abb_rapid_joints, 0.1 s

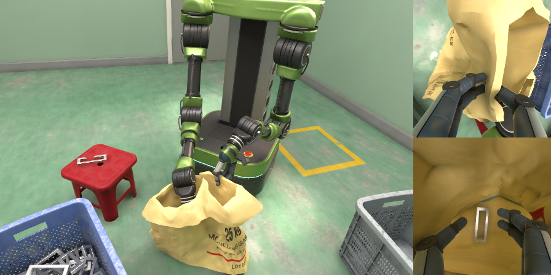R joints -25 24 59 22 -48 118, 632 30 141, 25 -15 -96, -34 -94 6, 53, tips 0 -35 145, 12 35 146, -12 35 146. L joints -11 -12 132 6 -56 167, 506 133 362, 43 -4 -90, 83 -36 42, 0, tips 0 14 144, 12 0 145, -12 2 145. Torso joints 26. Camera 1189 381 1053, -75 -35 -56, -45 89 5
T_ROB_R: MoveAbsJ [-24.8,23.5,59.3,21.5,-47.9,118.5], vmax, fine, tool0;
T_ROB_R: g_MoveTo 52.9;
T_ROB_R: Set_thumb [0.0,-35.4,145.5];
T_ROB_R: Set_index [11.5,34.6,146.5];
T_ROB_R: Set_middle [-11.5,34.6,146.5];
T_ROB_L: MoveAbsJ [-11.3,-11.7,132.2,5.9,-55.5,166.5], vmax, fine, tool0;
T_ROB_L: g_MoveTo 0.0;
T_ROB_L: Set_thumb [0.0,13.7,143.8];
T_ROB_L: Set_index [11.5,-0.5,145.2];
T_ROB_L: Set_middle [-11.5,2.2,145.3];
Set_torso [26.3];

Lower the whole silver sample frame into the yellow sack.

T_ROB_R: MoveAbsJ [-23.4,25.9,67.5,20.4,-59.2,121.9], vmax, fine, tool0;
T_ROB_R: g_MoveTo 53.3;
T_ROB_R: Set_thumb [0.0,-36.0,145.4];
T_ROB_R: Set_index [11.5,35.5,146.7];
T_ROB_R: Set_middle [-11.5,34.7,146.3];
T_ROB_L: MoveAbsJ [-9.3,-6.7,131.2,5.4,-59.5,166.6], vmax, fine, tool0;
T_ROB_L: Set_thumb [0.0,-5.0,134.6];
T_ROB_L: Set_index [11.5,12.9,137.9];
T_ROB_L: Set_middle [-11.5,16.9,136.6];
